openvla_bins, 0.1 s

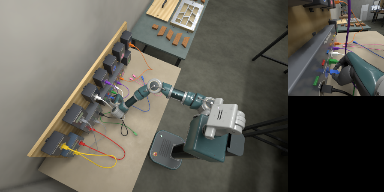R -257 14 1196, -63 -6 78, 55 -75 38, 1, tips 13 35 124, 16 57 125, 7 45 63, -10 42 56, -22 42 51. Base. Camera 1211, 9 -39 -91

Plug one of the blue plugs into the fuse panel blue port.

126 128 128 128 128 128 0 128 128 128 128 128 128 128 128 128 128 128 128 128 128 128 128 128 128
